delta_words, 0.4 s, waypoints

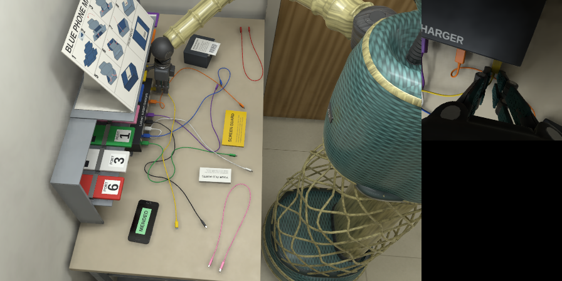R -204 1357 1102, -10 100 0, 8 0 100, 15. Base. Camera 1396, 0 85 52, 100 0 0

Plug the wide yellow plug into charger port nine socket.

R right 1 up 2 tipaway 0 close 7 B500500500
